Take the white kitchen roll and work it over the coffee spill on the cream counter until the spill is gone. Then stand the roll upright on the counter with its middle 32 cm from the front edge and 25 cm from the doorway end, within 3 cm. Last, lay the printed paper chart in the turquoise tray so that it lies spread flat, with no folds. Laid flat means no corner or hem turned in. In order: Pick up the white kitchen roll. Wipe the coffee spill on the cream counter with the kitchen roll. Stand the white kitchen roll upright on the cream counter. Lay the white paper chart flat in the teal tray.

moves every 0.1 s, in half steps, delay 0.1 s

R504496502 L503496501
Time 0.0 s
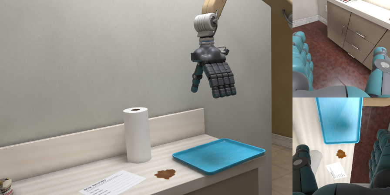C509 R560539524500600499547499412156t500404681i543593684m514593684r486593684l457593684e606413558 L583597341413532537533484593156t500597680i543407683m514407683r486407683l457407683e699547367

hold
R500492504499496503500
R495488507499492503500
R490486510499488503500
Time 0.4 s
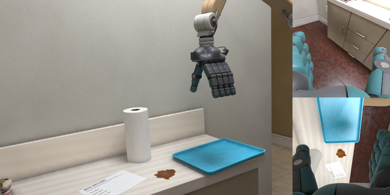C509 R559538524499600499549499413156t500404681i543593684m514593684r486593684l457593684e606413560 L583597341413532537534484593156t500597680i543407683m514407683r486407683l457407683e699547367

R482482513499482505500
R477476516498476508500
R472472519499472510500
R466470525500470512500
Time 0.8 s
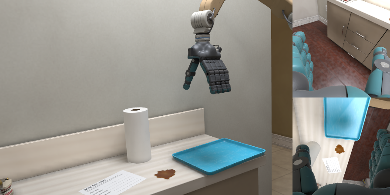C509 R552534527494600497564501423156t500404681i543593684m514593684r486593684l457593684e609416568 L583597341413532537534484593156t500597680i543407683m514407683r486407683l457407683e699547367

R460468528502466515500
R458466531505462516500
R454466536506460518500
R451466540506458518500
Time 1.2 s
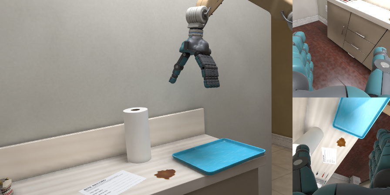C509 R541528533484599495583511445156t500404681i543593684m514593684r486593684l457593684e612425581 L583597341413532537534484593156t500597680i543407683m514407683r486407683l457407683e699547367

R450468545508458518500
R447470549512458521500
R448474551515458521500
R451478551518458519500e499560535
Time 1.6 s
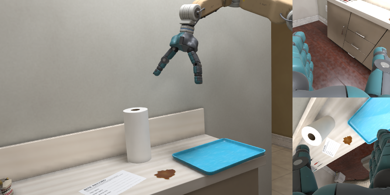C509 R527522542471596495594527478156t500404681i543593684m514593684r486593684l457593684e613440593 L583597341413532537534484593156t500597680i543407683m514407683r486407683l457407683e699547367

R452484553520460518500e495566528
R453490550522460517500e491584528
R455498547522462515500
R460506542523464512500
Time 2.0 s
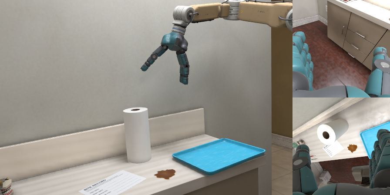C509 R514521552461592498591539513156t500404681i543593684m514593684r486593684l457593684e611457598 L583597341413532537533484593156t500597680i543407683m514407683r486407683l457407683e699547367

R461514532525466511500
R462520522524466509500
R466526513524468505500
R468530505524468502500
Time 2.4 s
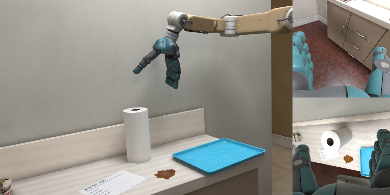C509 R505526558456590503581538544156t500404681i543593684m514593684r486593684l457593684e606477597 L582597341413532537533484593156t500597680i543407683m514407683r486407683l457407683e699547367

R470532492522470499500
R476534482523470496500
R479534473522472494500
R483530466519472493500
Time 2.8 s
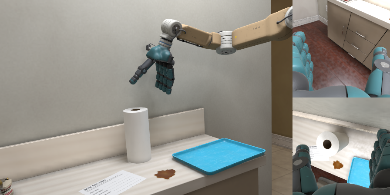C509 R498534554458590507568526568156t500404681i543593684m514593684r486593684l457593684e597496587 L582597341413532537533484593156t500597680i543407683m514407683r486407683l457407683e699547367

R487528461519472493500
R492526458517474493500
R496522456514478492500
R496518456514480492500
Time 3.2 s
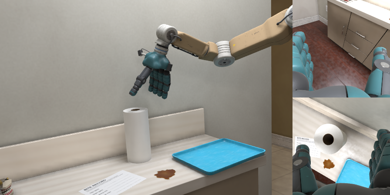C509 R495541545462592511554513583156t500404681i543593684m514593684r486593684l457593684e591507574 L582597341413532537533484593156t500597680i543407683m514407683r486407683l457407683e700547367

R498514457511480491500
R500510461509482492500
R503506468509486495500
R504504475507490496500
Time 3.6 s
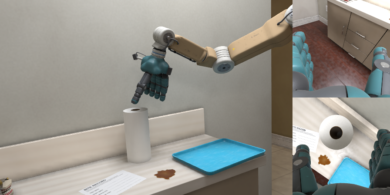C509 R494544537466593513542503591156t500404681i543593684m514593684r486593684l457593684e586513564 L582597341413532537533484593156t500597680i543407683m514407683r486407683l457407683e700547367

R505502481505492497500
R505500488502494499500
R504496495500498500500
R503496498
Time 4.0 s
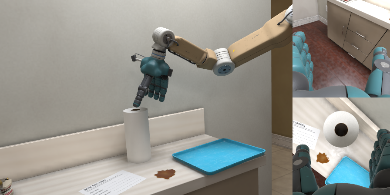C509 R494545534467593514538500593156t500404681i543593684m514593684r486593684l457593684e585514561 L583597341413532537533484593156t500597680i543407683m514407683r486407683l457407683e700547367

hold
hold
hold
hold
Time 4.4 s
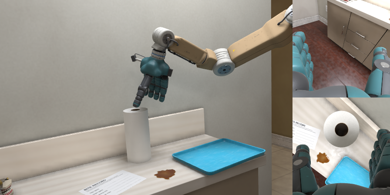C509 R494545534467593514538500593156t500404681i543593684m514593684r486593684l457593684e585514561 L583597341413532537533484593156t500597680i543407683m514407683r486407683l457407683e700547367

hold
R507492500
hold
hold
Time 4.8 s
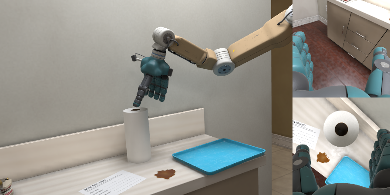C509 R495544534467593514538500593156t500404681i543593684m514593684r486593684l457593684e585514561 L582597341413532537533484593156t500597680i543407683m514407683r486407683l457407683e700547367

R504494500
hold
Rt500501500i500499500m500499500r500499500l500499500
R499502503t500506500i500494500m500494500r500494500l500494500
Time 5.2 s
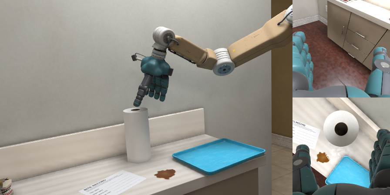C509 R495544534467593514538500593156t500404681i543593684m514593684r486593684l457593684e585514561 L582597341413532537533484593156t500597680i543407683m514407683r486407683l457407683e700547367

R491510505t500512500i500488500m500488500r500488500l500488500
R480524509t500510500i500492500m500492500r500492500l500492500
R471536514t500507502i500498501m500498501r500498501l500498501
R470546515t500499499i500499500m500499500r500499500l500499500
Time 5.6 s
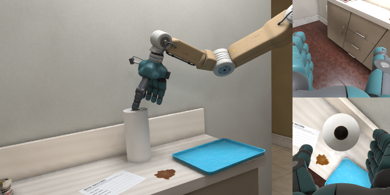C509 R490550536467594513538500593143t500415682i543583684m514583684r486583684l457583684e585515558 L583597341413532537533484593156t500597680i543407683m514407683r486407683l457407683e700547367

R471552514t500501500i500500499m500500499r500500499l500500499
R478554510t500509502i500496501m500496501r500496501l500496501
R483554507t500500498i500499499m500499499r500499499l500499499
R490546506501500502500t500501499i500496500m500496500r500496500l500496500
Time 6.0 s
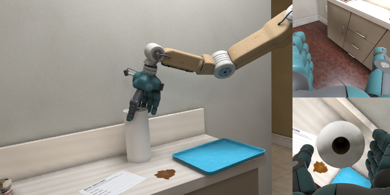C509 R484563538467594513538500593137t500418682i543582684m514582684r486582684l457582684e584517554 L582597341413532537533484593156t500597680i543407683m514407683r486407683l457407683e700547367

R493538504t500500498
R495526503t500502499i500496500m500496500r500496500l500496500
R499514503t500503500i500496500m500496500r500496500l500496500
R503502501t500502500i500501500m500501500r500501500l500501500
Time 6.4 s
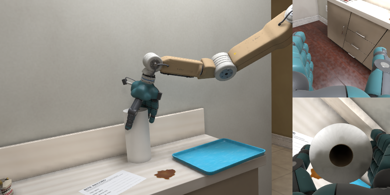C509 R481570539467594513538500593132t500419681i543577684m514577684r486577684l457577684e584519551 L582597341413532537533484593156t500597680i543407683m514407683r486407683l457407683e700547367

R504498500t500507501i500498500m500498500r500498500l500498500
Rt500502500
Rt500506501
Rt500498499i500501499m500501499r500501499l500501499
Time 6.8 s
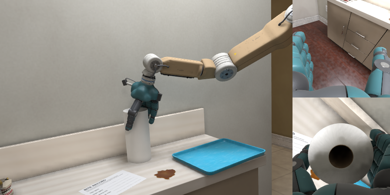C509 R482570539467593514538500593127t500422681i543576684m514576684r486576684l457576684e584519551 L583597341413532537533484593156t500597680i543407683m514407683r486407683l457407683e700547367

Rt500504499i500496499m500496499r500496499l500496499
Rt500508499i500490500m500490500r500490500l500490500
Rt500511499i500488500m500488500r500488500l500488500
Rt500511500i500487500m500487500r500487500l500487500
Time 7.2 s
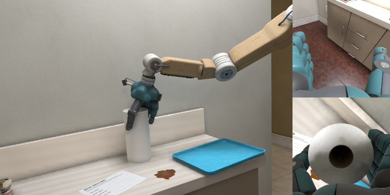C509 R481570539467593514538500593113t500428680i543568684m514568684r486568684l457568684e584519551 L582597341413532537533484593156t500597680i543407683m514407683r486407683l457407683e700547367

Rt500512500i500488500m500488500r500488500l500488500
Rt500501500i500488500m500488500r500497500l500488500
Ri500488500m500499500r500502500l500488500
Rt500510501i500497500m500498500r500498500l500497500
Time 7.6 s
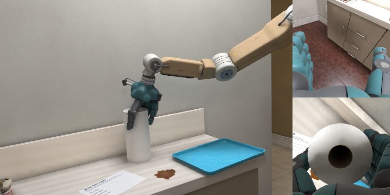C509 R482570539467593514538500593103t500430680i543559683m514559683r486559683l457559683e584519551 L582597341413532537533484593156t500597680i543407683m514407683r486407683l457407683e700547367

Rt500523500i500494500m500496500r500496500l500494500
Rt500533498i500490500m500491500r500491500l500490500
Rm500490500r500490500
Rt500530498i500487500m500487500r500487500l500487500
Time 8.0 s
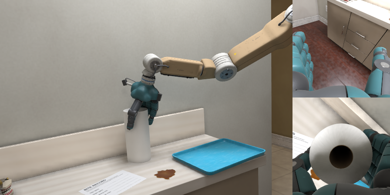C509 R481570539467593513538500593096t500438680i543559683m514559683r486559683l457559683e584519551 L582597341413532537533484593156t500597680i543407683m514407683r486407683l457407683e700547367

Rm500486500r500486500
Rt500525498r500486499
Rm500487499
hold
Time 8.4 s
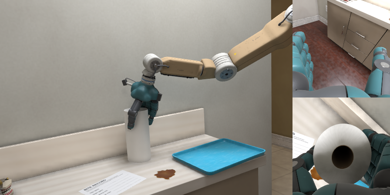C509 R481570539467593514538500593088t500442680i543556684m514556684r486556684l457556684e584519551 L582597341413532537533484593156t500597680i543407683m514407683r486407683l457407683e700547367

R505490497
R507484496t500527497i500485499m500484499r500484499l500485499
R510476490500498500500
R515472482500494500500
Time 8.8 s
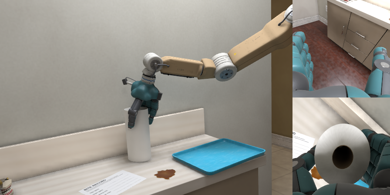C509 R482568538467593513537500593084t500443680i543553684m514553684r486553684l457553684e584519552 L582597341413532537533484593156t500597680i543407683m514407683r486407683l457407683e700547367

R524470470500490500500
R533474458500484500500
R541482444500476500500
R549490432500470500500
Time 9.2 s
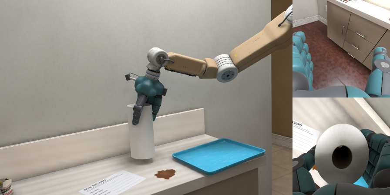C509 R489564529465593510525500597082t500444680i543552684m514552684r486552684l457552684e587522554 L583597341413532537534484593156t500597680i543407683m514407683r486407683l457407683e700547367

R551494429499466498500t500524497i500489499m500489499r500489499l500490499
R553496428499466498500i500490499
R551498429499468498500t500523498
R549500432499470498500
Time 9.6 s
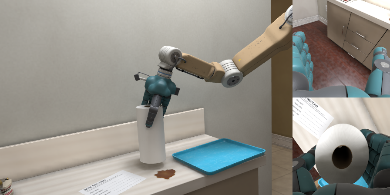C509 R500564514464593501500499600082t500444680i543552684m514552684r486552684l457552684e592529554 L583597341413532537534484593156t500597680i543407683m514407683r486407683l457407683e700547367

R542502441497476499500t500522498m500490499r500490499
R533504453497484499500
R523504468499490498500
R515502482
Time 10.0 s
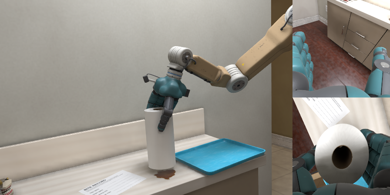C509 R507565503464593496487500599082t500444680i543552684m514552684r486552684l457552684e595534551 L583597341413532537533484593156t500597680i543407683m514407683r486407683l457407683e700547367

R508500493
R505498497
hold
R503494501
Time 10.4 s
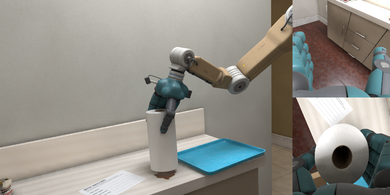C509 R508566502464593495487500599082t500444680i543552684m514552684r486552684l457552684e596535550 L583597341413532537533484593156t500597680i543407683m514407683r486407683l457407683e700547367

hold
hold
hold
R501496502
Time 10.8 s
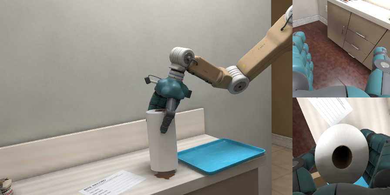C509 R508566502464593495487500599082t500444680i543552684m514552684r486552684l457552684e596534550 L583597341413532537533484593156t500597680i543407683m514407683r486407683l457407683e700547367

hold
hold
R503508501
R503520501
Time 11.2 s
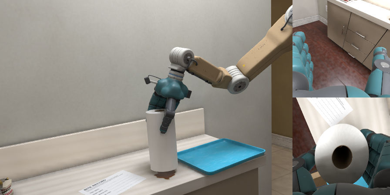C509 R508567502464593495487500599082t500444680i543552684m514552684r486552684l457552684e596535550 L583597341413532537533484593156t500597680i543407683m514407683r486407683l457407683e700547367

R504524500
R504516495
R509506472
R515506445
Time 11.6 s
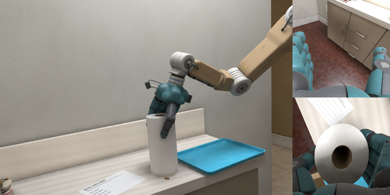C509 R508571500464593496487499599082t500444680i543552684m514552684r486552684l457552684e597537547 L583597341413532537533484593156t500597680i543407683m514407683r486407683l457407683e700547367

R515504431
R516504440
R506504487
R495504540
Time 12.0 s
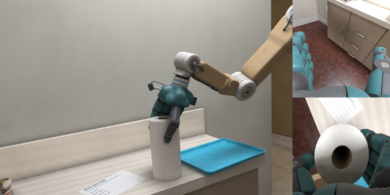C509 R510571490464593496486499599082t500444680i543552684m514552684r486552684l457552684e598540537 L582597340413532537534483593156t500597680i543407683m514407683r486407683l457407683e699547367

R491504572
R490504571t500521498i500491499l500491499 L501494506
R500504521
R510506466
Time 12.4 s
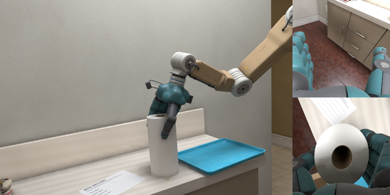C509 R508571500464593495486500599082t500444680i543552684m514552684r486552684l457552684e597537547 L583597341413532537533484593156t500597680i543407683m514407683r486407683l457407683e700547367

R516504435
R517502437 L502498496
R508502486
R497502539 L504494502
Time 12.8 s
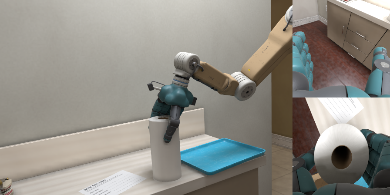C509 R510571490464593496486499599082t500444680i543552684m514552684r486552684l457552684e598540538 L582597340413532537534483593156t500597680i543407683m514407683r486407683l457407683e699547367

R490502571
R489502569 L501494506
R499502519
R512504465
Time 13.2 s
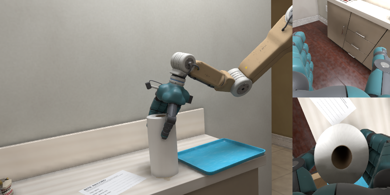C509 R508571500464593495486500599082t500444680i543552684m514552684r486552684l457552683e597537547 L583596341413532537533484593156t500597680i543407683m514407683r486407683l457407683e700547367

R516502433
R517502437 L503498498
R506502487
R496502541
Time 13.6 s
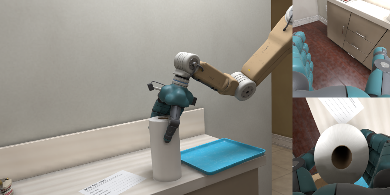C509 R510571490464593496486499599082t500444680i543552684m514552684r486552684l457552683e598540538 L583597340413532537534483593156t500597680i543407683m514407683r486407683l457407683e700547367

R491502572
R489502573 L501494506
R495502547
R499502519
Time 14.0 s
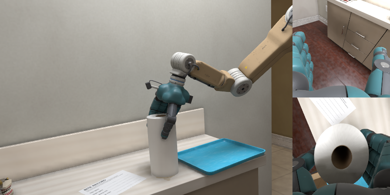C509 R508571502464593494486501599082t500444680i543552683m514552684r486552684l457552683e597537549 L583597341413532537533484593156t500597680i543407683m514407683r486407683l457407683e700547367

hold
hold
R502496508
R503488512
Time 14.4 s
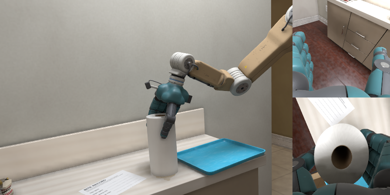C509 R508571502464593495486500599082t500444680i543552684m514552684r486552684l457552683e597536549 L583597341413532537534483593156t500597680i543407683m514407683r486407683l457407683e700547367

R502474515500502500500
R502462520500504500500
R503460533500510500500
R504466546500518500500
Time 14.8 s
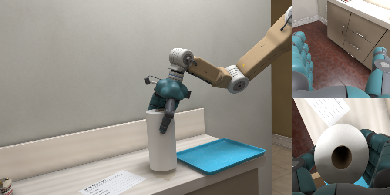C509 R508565507464593496491500600082t500444680i543552684m514552684r486552684l457552683e596533554 L583597341413532537533484593156t500597680i543407683m514407683r486407683l457407683e700547367

R503478561500526500500
R503486570500532500500
R504490574501534502500
R504492574501534502500
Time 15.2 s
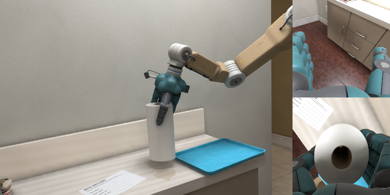C509 R508562522464593505514500599082t500444680i543552684m514552684r486552684l457552683e597527564 L583597341413532537534484593156t500597680i543407683m514407683r486407683l457407683e700547367

R505494573502534499500
R507492572502534499500
R518492571500534500500
R526494568501534502500
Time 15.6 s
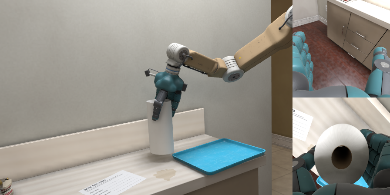C509 R509562538467594514539500592082t500444680i543552684m514552684r486552684l457552683e599522573 L582597341413532537534484593156t500597680i543407683m514407683r486407683l457407683e700547367

R534496566503534501500
R540496565502534499500
R543496563500534500500
R543498563500532500500
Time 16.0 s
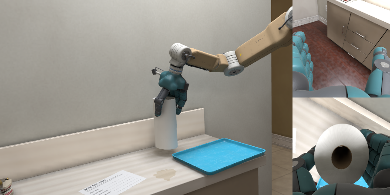C509 R517562553472593522562500578082t500444680i543552684m514552684r486552684l457552683e604516583 L583597341413532537534484593156t500597680i543407683m514407683r486407683l457407683e700547367

R541502559502530499500
R537504552502528499500
R531508542500520500500
R524510530500512500500
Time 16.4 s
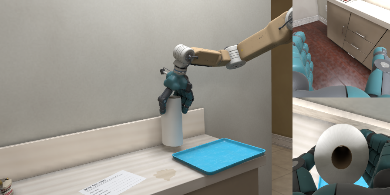C509 R524565565477593527577500564082t500444680i543552684m514552684r486552684l457552683e610509592 L583597341413532537534484593156t500597680i543407683m514407683r486407683l457407683e699547367

R517510518502506499500
R511506507
R506502503
R504496500500500500500
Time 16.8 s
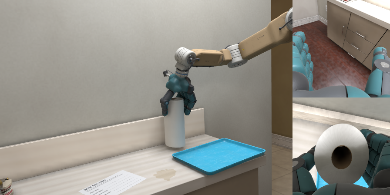C509 R526567567478593529579499562082t500444680i543552684m514552684r486552684l457552683e611509593 L583597341413532537533484593156t500597680i543407683m514407683r486407683l457407683e699547367

R504494500
hold
hold
hold
